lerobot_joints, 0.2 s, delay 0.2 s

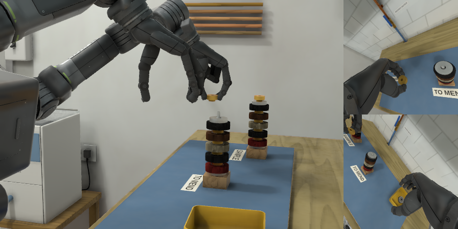R joints 135 34 -89 89 98 -79 35, 539 -100 1120, 0 1 -100, 92 40 1, 67, tips 15 5 124, 21 87 125, 4 88 125, -12 88 122, -27 90 109. L joints 146 40 -112 95 88 -88 76, 557 234 1077, 1 0 -100, -89 -45 -1, 21, tips 13 -28 124, 23 -64 125, 6 -64 125, -10 -43 56, -22 -42 51. Torso joints 173. Camera 766 -897 1233, -26 95 -18, 96 27 1
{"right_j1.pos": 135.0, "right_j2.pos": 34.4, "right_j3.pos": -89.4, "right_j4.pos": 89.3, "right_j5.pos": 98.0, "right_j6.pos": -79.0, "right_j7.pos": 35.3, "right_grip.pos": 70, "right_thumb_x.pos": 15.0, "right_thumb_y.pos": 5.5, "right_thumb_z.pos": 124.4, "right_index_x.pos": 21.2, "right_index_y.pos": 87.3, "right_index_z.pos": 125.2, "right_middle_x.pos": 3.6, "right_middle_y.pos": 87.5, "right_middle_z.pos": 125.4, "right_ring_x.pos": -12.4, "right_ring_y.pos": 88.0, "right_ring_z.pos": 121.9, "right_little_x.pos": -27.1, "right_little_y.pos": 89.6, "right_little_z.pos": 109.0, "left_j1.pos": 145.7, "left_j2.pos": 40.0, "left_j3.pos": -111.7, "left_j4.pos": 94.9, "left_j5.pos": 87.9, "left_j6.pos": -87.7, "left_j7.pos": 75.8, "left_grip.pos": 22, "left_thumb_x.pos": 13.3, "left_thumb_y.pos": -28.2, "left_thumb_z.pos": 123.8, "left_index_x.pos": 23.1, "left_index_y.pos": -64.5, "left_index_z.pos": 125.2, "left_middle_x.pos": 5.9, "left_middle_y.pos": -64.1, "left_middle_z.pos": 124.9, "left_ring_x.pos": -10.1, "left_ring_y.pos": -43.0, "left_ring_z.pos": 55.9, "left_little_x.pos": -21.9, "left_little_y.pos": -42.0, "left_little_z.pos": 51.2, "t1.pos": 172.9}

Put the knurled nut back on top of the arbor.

{"right_j1.pos": 135.3, "right_j2.pos": 34.7, "right_j3.pos": -89.4, "right_j4.pos": 89.3, "right_j5.pos": 98.0, "right_j6.pos": -79.5, "right_j7.pos": 34.6, "right_grip.pos": 70, "right_thumb_x.pos": 15.2, "right_thumb_y.pos": 5.3, "right_thumb_z.pos": 124.4, "right_index_x.pos": 21.1, "right_index_y.pos": 88.0, "right_index_z.pos": 125.2, "right_middle_x.pos": 3.6, "right_middle_y.pos": 87.7, "right_middle_z.pos": 125.4, "right_ring_x.pos": -12.4, "right_ring_y.pos": 88.2, "right_ring_z.pos": 121.9, "right_little_x.pos": -27.1, "right_little_y.pos": 89.7, "right_little_z.pos": 109.2, "left_j1.pos": 144.0, "left_j2.pos": 16.5, "left_j3.pos": -114.7, "left_j4.pos": 71.1, "left_j5.pos": 95.7, "left_j6.pos": -105.4, "left_j7.pos": 101.9, "left_grip.pos": 6, "left_thumb_x.pos": 15.5, "left_thumb_y.pos": -43.0, "left_thumb_z.pos": 119.9, "left_index_x.pos": 21.6, "left_index_y.pos": -53.6, "left_index_z.pos": 121.9, "left_middle_x.pos": 5.9, "left_middle_y.pos": -59.9, "left_middle_z.pos": 123.1, "left_ring_x.pos": -10.2, "left_ring_y.pos": -43.2, "left_ring_z.pos": 55.7, "left_little_x.pos": -21.3, "left_little_y.pos": -41.3, "left_little_z.pos": 51.4, "t1.pos": 172.0}
